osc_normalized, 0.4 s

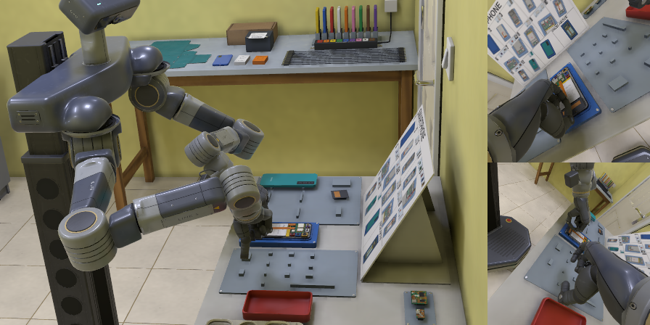R 416 -256 89, 0 0 -100, -2 100 0, 28, tips 16 17 107, 16 77 108, 6 44 74, -10 40 66, -21 39 59. L 390 -31 21, 2 0 -100, -100 3 -2, 0, tips 17 -42 105, 19 -51 107, 7 -46 59, -10 -44 54, -22 -43 49. Base. Camera 700 -1602 895, -19 90 -40, 98 17 -8

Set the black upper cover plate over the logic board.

[0.000, 0.000, 0.000, 0.000, 0.000, 0.000, 0.41, 0.000, 0.000, 0.000, 0.000, 0.000, 0.000, 0.000, 0.000, 0.000, 0.000, 0.000, 0.000, 0.000, 0.000, 0.000, 0.059, 0.065, 0.026, 0.003, 0.003, -0.157, 0.63, -0.024, 0.218, 0.081, -0.036, -0.233, 0.074, 0.000, 0.029, 0.056, 0.002, 0.029, 0.045, 0.011, 0.026, 0.045, 0.000, 0.000, 0.000]
